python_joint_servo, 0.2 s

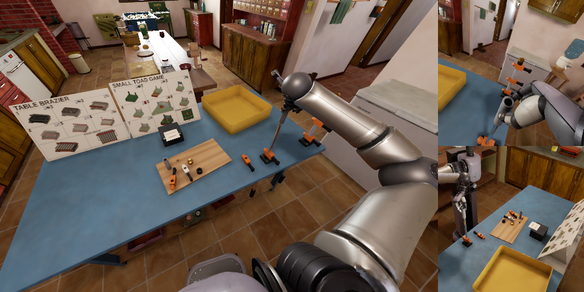R joints 118 74 79 103 -124 -97 119, 520 -400 327, 47 1 -88, 3 -100 0, 9, tips 13 24 104, 13 53 105, 5 38 52, -8 36 47. Torso joints 828. Base. Head -15 49. Camera 126 -23 658, 64 -17 -75, -26 -97 0
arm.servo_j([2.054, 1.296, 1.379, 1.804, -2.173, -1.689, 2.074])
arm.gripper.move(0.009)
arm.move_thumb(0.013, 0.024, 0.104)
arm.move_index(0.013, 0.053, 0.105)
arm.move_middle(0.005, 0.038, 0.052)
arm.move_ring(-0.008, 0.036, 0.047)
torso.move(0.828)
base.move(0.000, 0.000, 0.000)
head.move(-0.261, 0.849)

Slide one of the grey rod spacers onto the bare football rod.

arm.servo_j([1.974, 1.337, 1.305, 1.866, -2.232, -1.590, 2.178])
arm.gripper.move(0.000)
arm.move_thumb(0.014, 0.035, 0.101)
arm.move_index(0.014, 0.043, 0.102)
